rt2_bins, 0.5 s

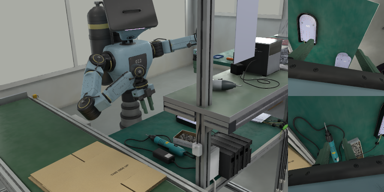R 389 -188 144, 22 10 -97, 0 100 10, 33. L 390 247 261, 0 0 -100, 0 100 0, 110. Camera 1455 -1143 772, -70 61 -36, 67 74 -5

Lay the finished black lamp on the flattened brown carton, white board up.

0 148 217 112 112 162 128 178 124 174 129 128 128 128 0
